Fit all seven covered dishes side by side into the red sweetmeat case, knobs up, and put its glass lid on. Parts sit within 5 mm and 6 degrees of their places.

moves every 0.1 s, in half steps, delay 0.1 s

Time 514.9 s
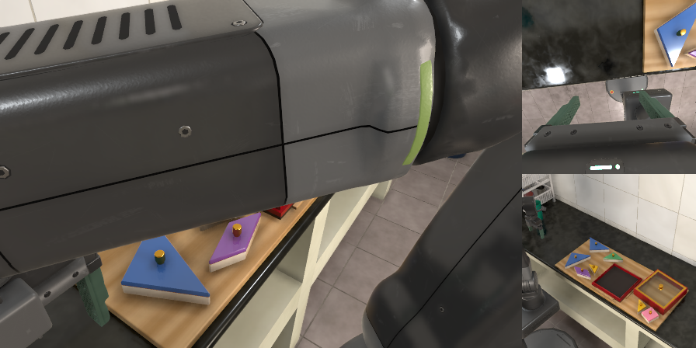C537 R465578285500600500556500583110e553493293

hold
B499495500
B497484500
B494469500
R506498506 B491456499
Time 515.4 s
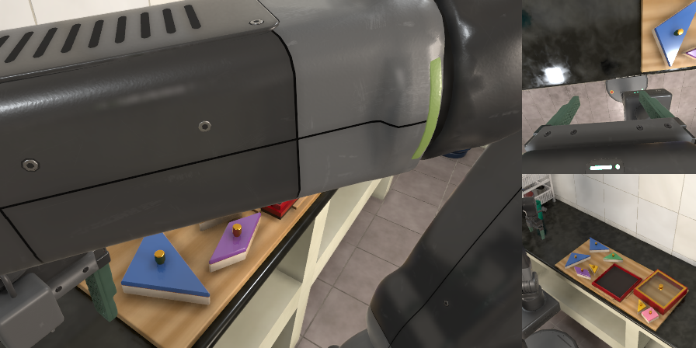C537 R469578290500600500556500583110e558493298

B489448499
B488446499
B489449500
B491457500
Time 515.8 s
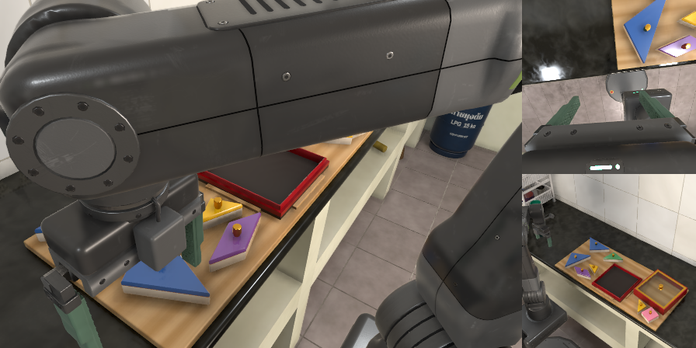C537 R487578307500600500556500583110e575493314

B494469500
B497484499
hold
hold
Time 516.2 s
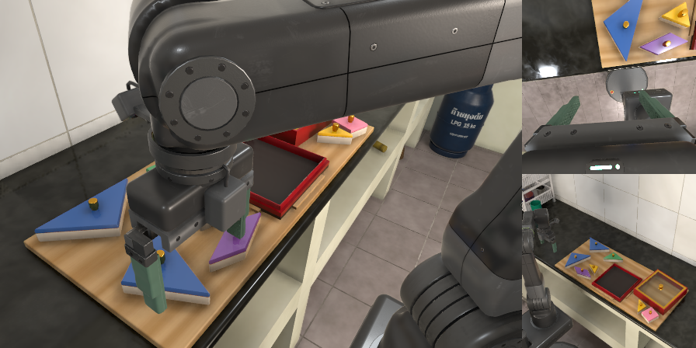C537 R494578314500600500557500582110e581493321

hold
hold
hold
hold
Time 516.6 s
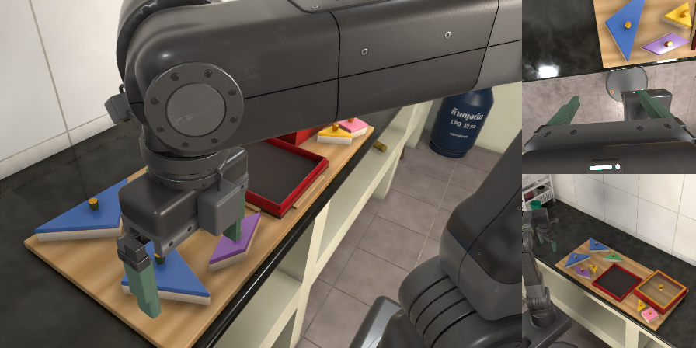C537 R493578313500600500556500583110e581493320

hold
R495506509500500500460
R490512520500500500460
R478524535500500500460
R469538551
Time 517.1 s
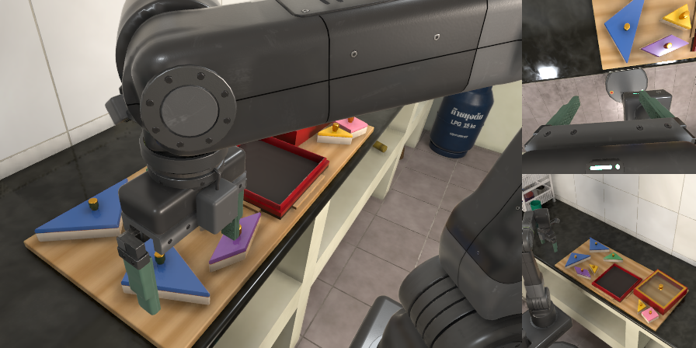C537 R492579315500600500557500583110e580492320

R461548563
R457552570500500500460
R456556572502500501464
R457558570
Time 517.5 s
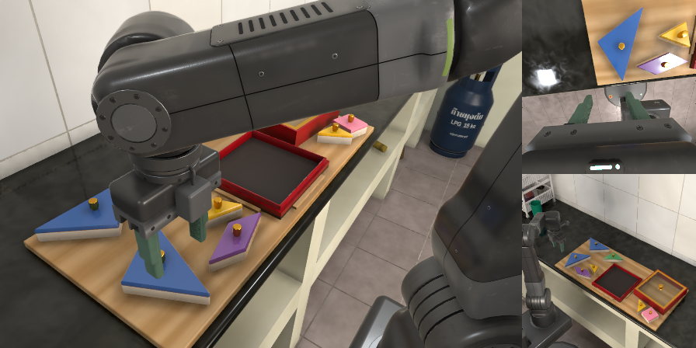C537 R484589328501600499556500583053e567493318

R460560567
R463560564499500502500
R472552550
R481542534
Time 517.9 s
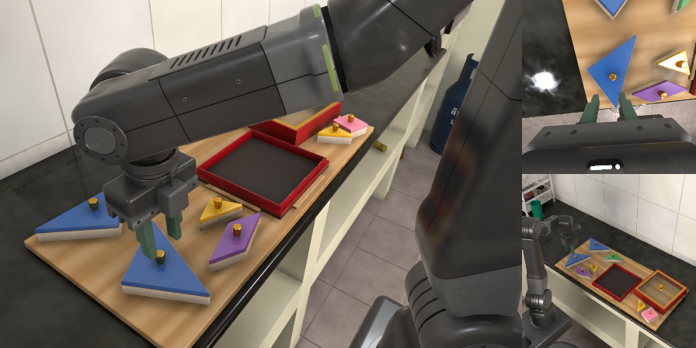C537 R475603343500600499557500583035e550495321

R490528518
R498516508
R502506501
hold
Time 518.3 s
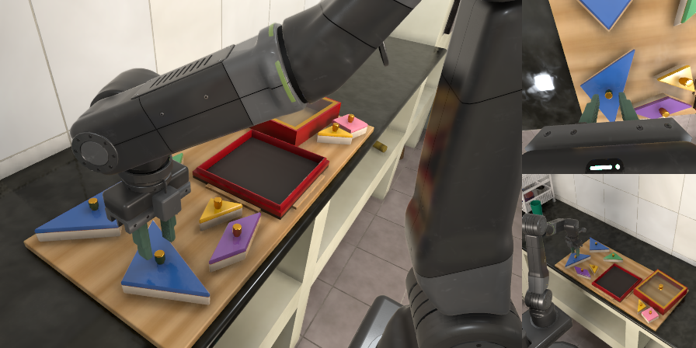C537 R472610348500600500557500582035e543497323

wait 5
R503498499
hold
hold
hold
R502510501
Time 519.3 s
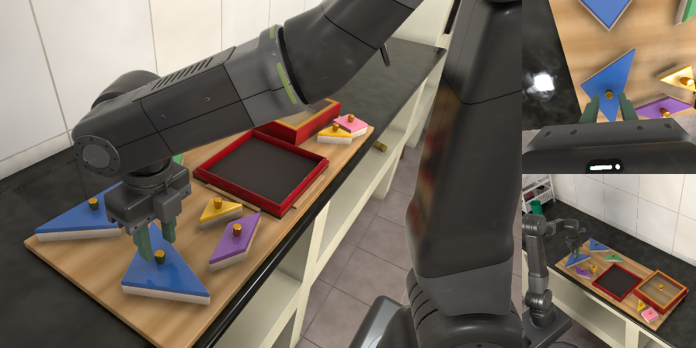C537 R472610347500600500557500582035e543497323

R504522501
R504528501
R503526499
R503518499
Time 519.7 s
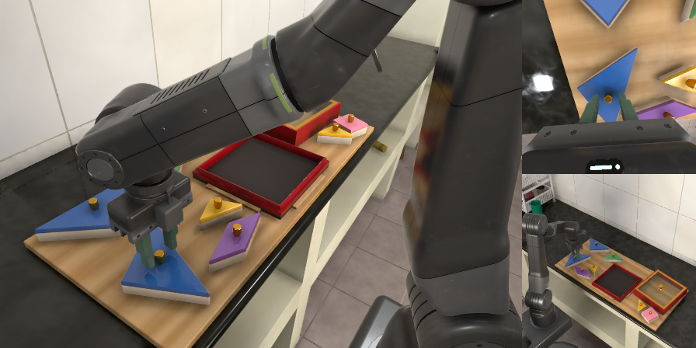C537 R472615347500600500557500582035e541498323

R502510501
hold
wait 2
R503498499500500500464
hold
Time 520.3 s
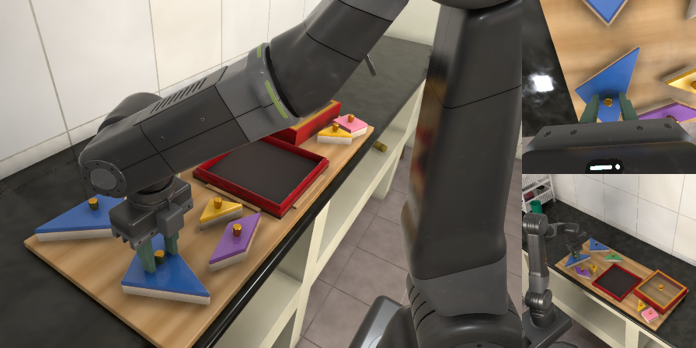C537 R472617347500600500557500582035e539499323

hold
hold
hold
hold
R502492501
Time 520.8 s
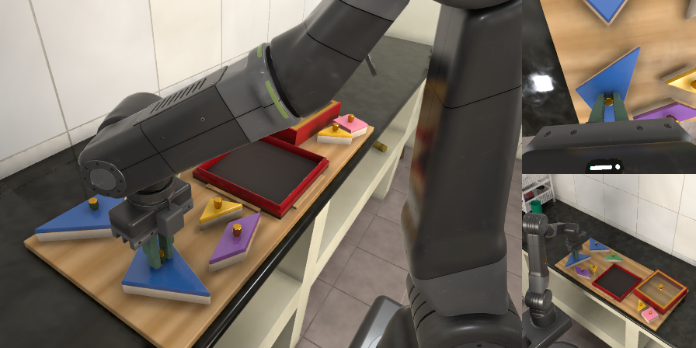C537 R472617347500600500557500582015e539499323

R501480503
R509458511500506500500
R524436524500514500500
R541428542502524501500
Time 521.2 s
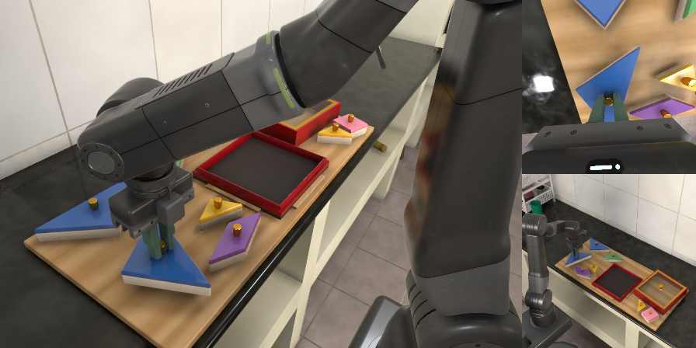C537 R474608350500600500561500580015e545497323

R553438563502534501500
R564456577500542500500
R570470583500546500500
R574482584500546500500
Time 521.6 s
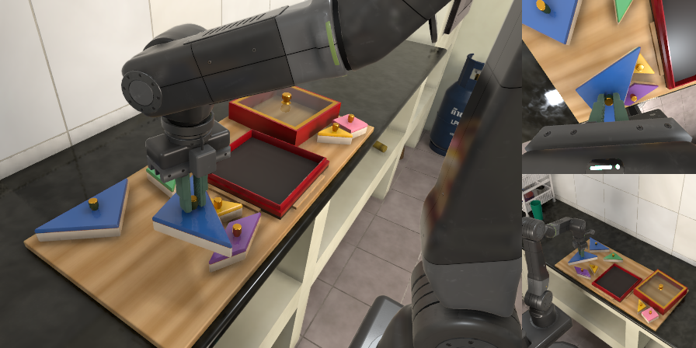C537 R487598366500600500581500558015e557494325

R574492584501546498500
R573500586501548498500
R573506586503548499500
R573510586502548501500
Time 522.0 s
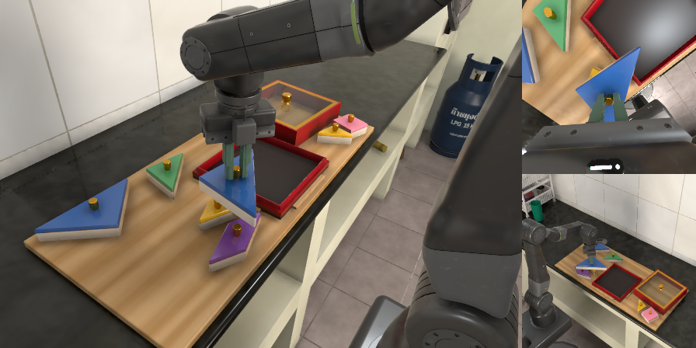C537 R501597382500600500595500530015e561494327

R574516584500546500500
R572520584501546498500
R568524583503546499500
R561528572503540499500
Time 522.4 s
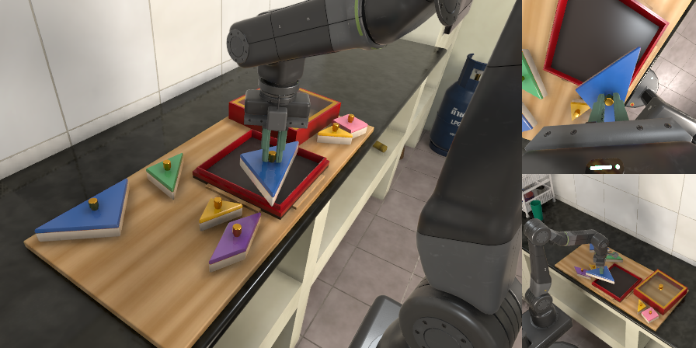C537 R519602403500600500600500491015e560495335

R549528558500530500500
R532524538500520500500
R515518518501512498500
R505510506
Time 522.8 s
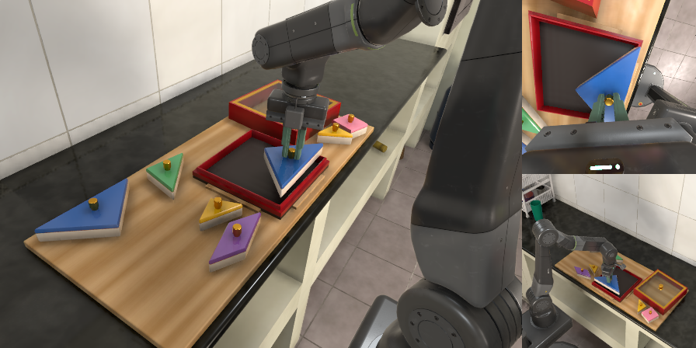C537 R526607412500600500597500474015e558496342

R502504501
hold
hold
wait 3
R499498496
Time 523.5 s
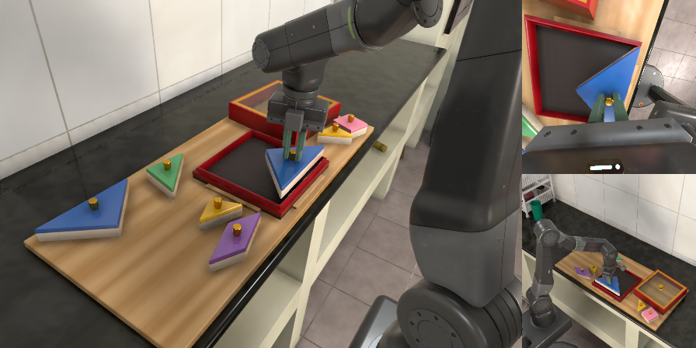C537 R527608412501600500596499474015e557497343

hold
hold
hold
R501500498
R501506496
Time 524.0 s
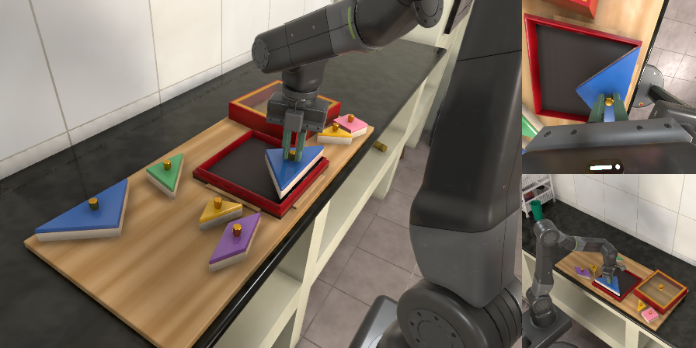C537 R526608412501600500596499474015e557497343

R501512496
R501518498
R501520498
R501518498
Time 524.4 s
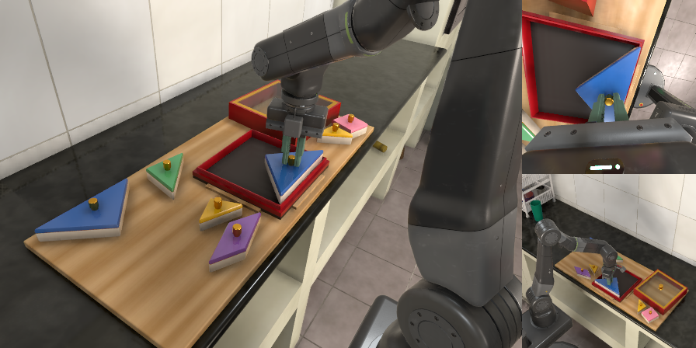C537 R527612412501600500596499474015e556497344

R501512498
R501506498
hold
hold
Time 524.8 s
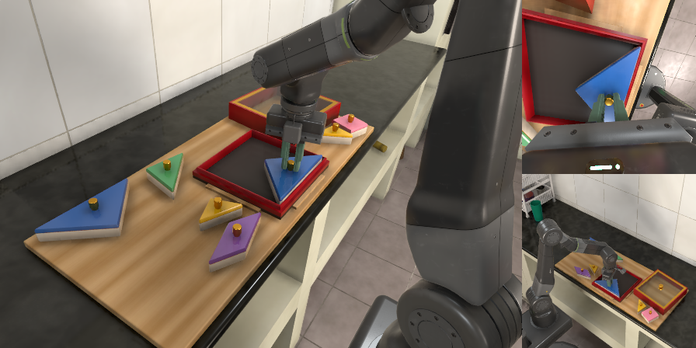C537 R527615412500600500596500474015e555498346

R501500498500500500521
hold
hold
hold
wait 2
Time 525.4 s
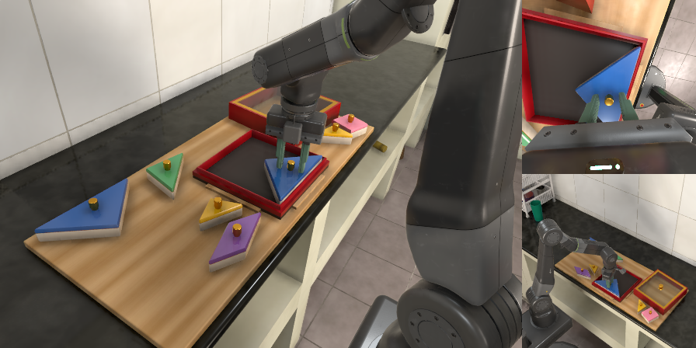C537 R527615412500600500596500474036e555498346

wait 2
R501486498
R497472497
R480460490500498500500
R456454480500496500500
R428460469500494500500
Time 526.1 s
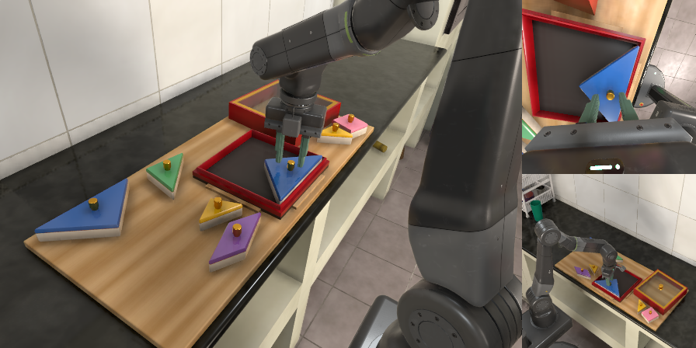C537 R525610411500600500597500474036e556497343

R409470463500492500500
R402482458500492500500
R400488458499492502500
R398494457499490502500
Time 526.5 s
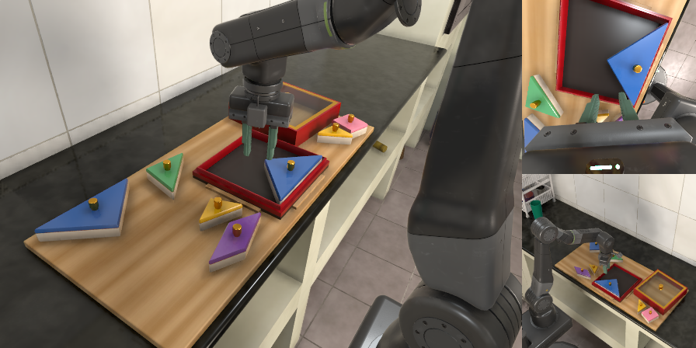C537 R506603404501600500598499479036e553497339

R398496459499490502500
R400500458500490500500
R400502458500492500500
R400504458499492502500
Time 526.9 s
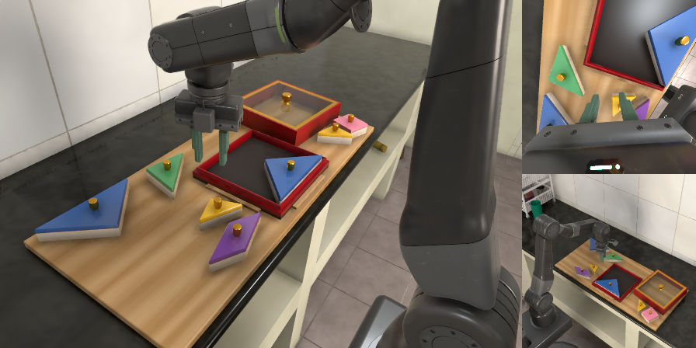C537 R484602394501600500599499487036e543499339

R400506460499490502500
R400508460499490502500
R402510458499492502500
R404512459499492502500
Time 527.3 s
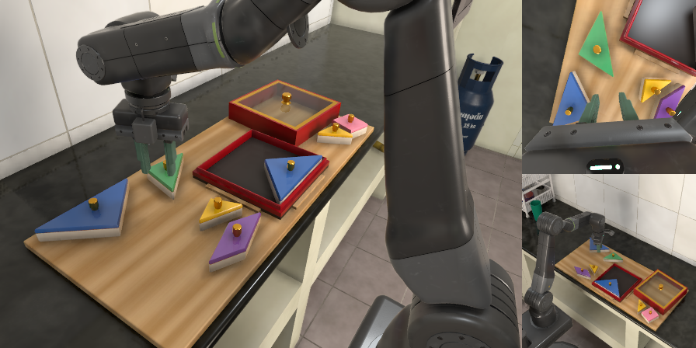C537 R461603386501600500600499493036e529504338

R408516460499492502500
R422520467499492502500
R441520475499494502500
R467514485
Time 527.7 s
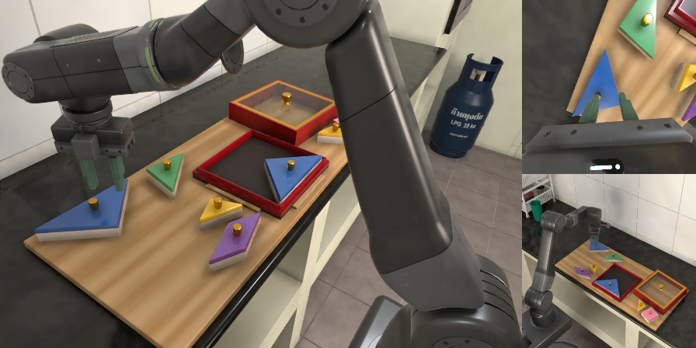C537 R439608377500600500600500500036e514513337

R485510493
R498504499
R502502501
hold
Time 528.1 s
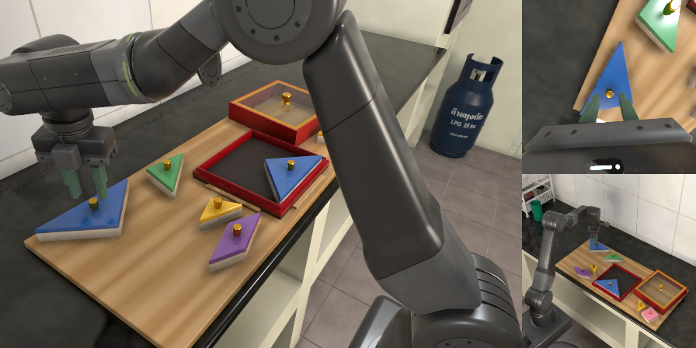C537 R435610375500600500600500501036e512515337

hold
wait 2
R506498502
hold
hold
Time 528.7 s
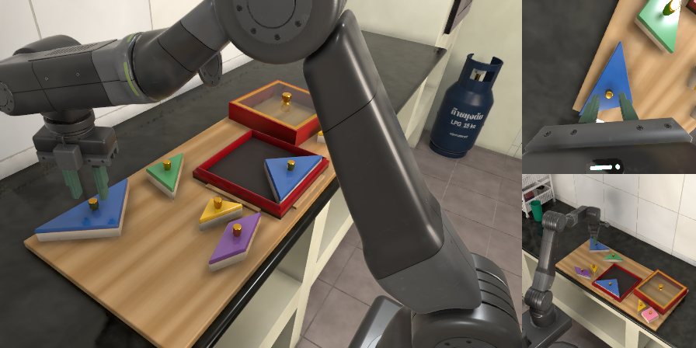C537 R436610375500600500600500501036e512515337

hold
R502508501
R502520501
R500526500
R500524500
